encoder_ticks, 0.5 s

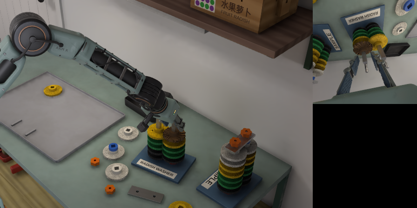R joints 10 42 -18 92 66 35 91, 683 -167 188, 55 15 -82, -27 96 -1, 45. Torso joints 424. Base. Camera -165 -939 1116, 57 57 -59, 71 -70 0
2164,2525,1846,3097,2799,2443,3082,45,424,0,0,2048

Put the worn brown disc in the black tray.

2179,2544,1866,3102,2826,2423,3045,45,424,0,0,2048
